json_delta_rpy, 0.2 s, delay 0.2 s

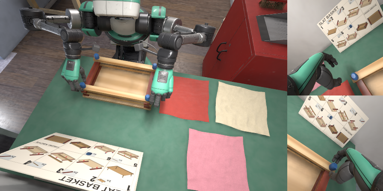R 594 -129 905, -1 -1 -100, 99 -11 -1, 33, tips 15 23 124, 24 70 125, 7 71 125, -10 41 66, -21 40 59. L 657 222 971, 1 0 -100, -100 9 -1, 44, tips 15 -18 124, 24 -76 125, 6 -76 125, -10 -41 66, -22 -39 60. Base. Camera 952 198 1511, -48 -4 -88, -10 99 1

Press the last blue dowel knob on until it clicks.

{"right": {"grip": 0.25, "thumb": {"thumb_x": -0.1, "thumb_y": 4.7, "thumb_z": 0.0}, "index": {"index_x": 0.0, "index_y": -5.1, "index_z": 0.0}, "middle": {"middle_x": 0.0, "middle_y": -4.1, "middle_z": 0.0}}}
